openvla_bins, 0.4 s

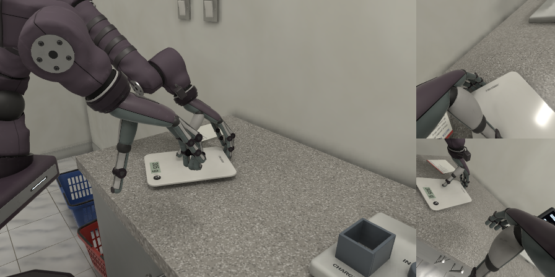R -90 58 555, 8 93 35, 81 -27 52, 114, tips 15 -24 137, 21 110 141, 4 109 141, -13 110 136, -28 111 118. L -11 40 893, -7 98 20, -96 -1 -28, 114, tips 15 25 137, 21 -111 140, 4 -112 141, -13 -112 136, -28 -111 118. Camera 1292, -1 -92 -40

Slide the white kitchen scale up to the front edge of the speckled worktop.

128 128 128 128 128 128 255 128 128 128 128 128 128 128 128 128 128 128 128 128 128 128 89 133 118 128 95 115 255 128 128 128 128 128 128 128 129 127 128 130 128 128 128 128
